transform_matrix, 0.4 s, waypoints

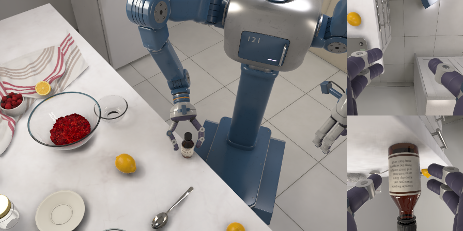R 485 -160 947, 76 41 -50, -47 88 0, 61, tips 0 -40 146, 12 38 147, -12 38 147. L 547 225 1241, 0 -1 -100, -80 59 0, 61, tips 0 40 146, 12 -38 147, -12 -38 147. Camera 1126 28 1887, -61 -23 -76, -34 94 0
right matrix: -0.442 -0.472 0.763 0.485 -0.234 0.882 0.410 -0.160 -0.866 0.003 -0.500 0.947; gripper: 0.061; thumb: 0.000 -0.040 0.146; index: 0.012 0.038 0.147; middle: -0.012 0.038 0.147
left matrix: -0.593 -0.805 -0.004 0.547 -0.805 0.593 -0.005 0.225 0.007 0.000 -1.000 1.241; gripper: 0.061; thumb: 0.000 0.040 0.146; index: 0.012 -0.038 0.147; middle: -0.012 -0.038 0.147

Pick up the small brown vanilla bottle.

right matrix: -0.443 -0.472 0.762 0.486 -0.234 0.882 0.410 -0.159 -0.865 0.003 -0.501 0.948; gripper: 0.057; thumb: 0.000 -0.038 0.145; index: 0.012 0.037 0.146; middle: -0.012 0.037 0.146
left matrix: -0.665 -0.747 -0.007 0.547 -0.747 0.665 -0.003 0.225 0.007 0.003 -1.000 1.241; gripper: 0.057; thumb: 0.000 0.038 0.145; index: 0.012 -0.037 0.146; middle: -0.012 -0.037 0.146
